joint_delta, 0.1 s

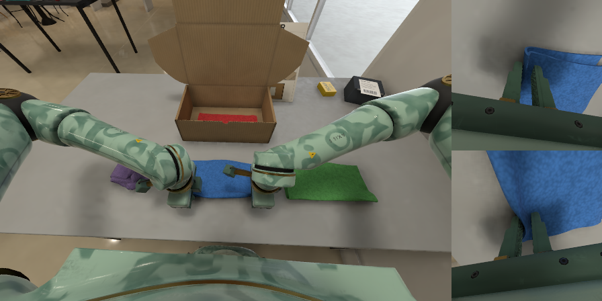R joints 100 24 -114 133 -139 89 -3, 326 -78 15, 9 1 -100, 100 1 9, 14. L joints 93 35 -108 139 93 -97 48, 316 118 16, 7 -1 -100, 100 1 7, 15. Torso joints 254. Base. Head 3 56. Camera 172 4 476, 56 3 -83, 5 -100 0

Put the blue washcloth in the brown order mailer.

R498502500492506495492498 L498499499492501502492498 B500500500
